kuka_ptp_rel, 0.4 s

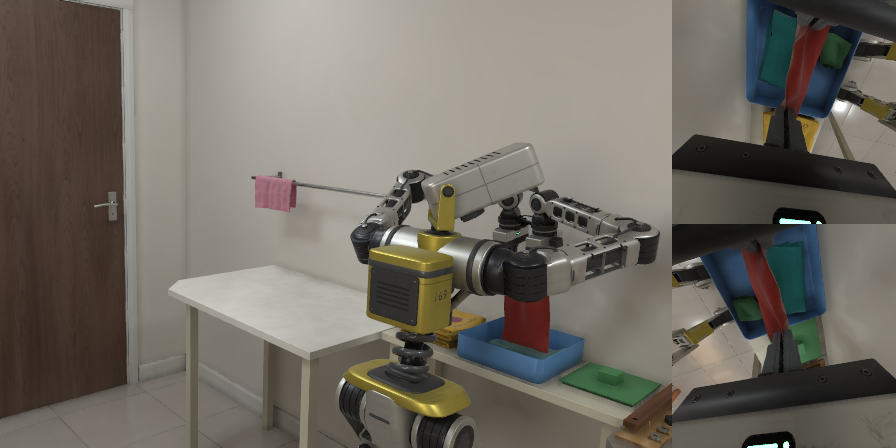R joints 103 30 -83 103 95 -99 -10, 433 -87 269, 17 -1 -99, 98 -10 17, 2. L joints 118 17 -101 94 108 -83 -22, 444 20 270, 17 -2 -99, -98 10 -17, 3. Torso joints 398. Base. Camera -1133 -798 649, 71 69 -16, 70 -71 4

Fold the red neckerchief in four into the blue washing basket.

R: PTP_REL {A1 -0.22, A2 0.64, A3 0.67, A4 4.67, A5 1.46, A6 -0.38, A7 4.22}
R: GRIP(3.2)
L: PTP_REL {A1 0.34, A2 1.50, A3 0.91, A4 5.23, A5 0.85, A6 -0.17, A7 3.49}
L: GRIP(3.6)
